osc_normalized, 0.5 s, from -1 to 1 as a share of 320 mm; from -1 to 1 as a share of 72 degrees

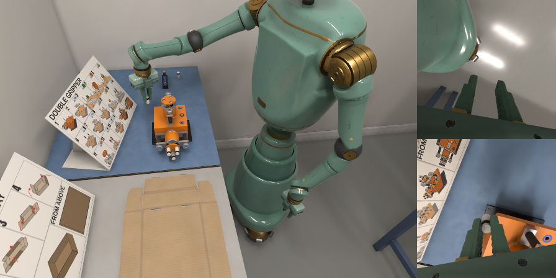R 570 -259 942, 1 0 -100, -97 -23 -1, 13. L 74 282 483, 0 0 -100, 2 100 0, 30. Base. Camera 729 688 1638, -31 -63 -71, -91 41 3

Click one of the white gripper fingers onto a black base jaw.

[-0.095, 0.202, 0.231, 0.002, -0.002, 0.006, 1.00, 0.000, 0.000, 0.000, 0.000, 0.000, 0.000, 0.46, 0.000, 0.000, 0.000]
